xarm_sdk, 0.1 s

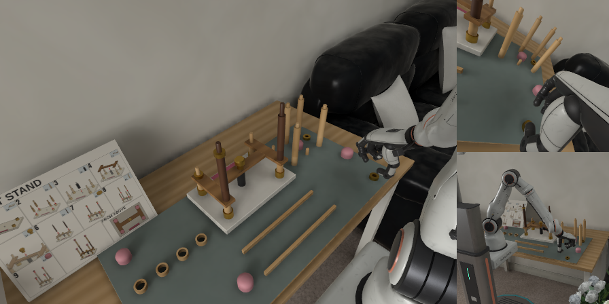R 334 -430 73, 3 0 -100, 94 -33 3, 25, tips 23 34 154, 24 99 157, 9 62 105, -14 57 94, -30 55 84. Base. Camera 84 351 781, 62 -45 -65, -65 -76 -9
arm.set_servo_cartesian([334.3, -430.4, 72.8, 178.2, -0.4, 70.9])
arm.set_gripper_position(157)
arm.move_thumb(23.2, 34.1, 154.4)
arm.move_index(23.8, 98.8, 156.7)
arm.move_middle(9.2, 62.2, 105.4)
arm.move_ring(-14.3, 57.0, 94.0)
arm.move_little(-30.3, 55.3, 84.3)
base.move(0.0, 0.0, 0.0)

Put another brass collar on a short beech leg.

arm.set_servo_cartesian([325.5, -452.3, 47.9, 178.1, 0.3, 70.8])
arm.set_gripper_position(153)
arm.move_thumb(23.2, 34.2, 154.4)
arm.move_middle(9.3, 62.2, 104.8)
arm.move_ring(-14.4, 57.0, 94.0)
arm.move_little(-29.9, 55.4, 83.8)
base.move(0.0, 0.1, 0.0)
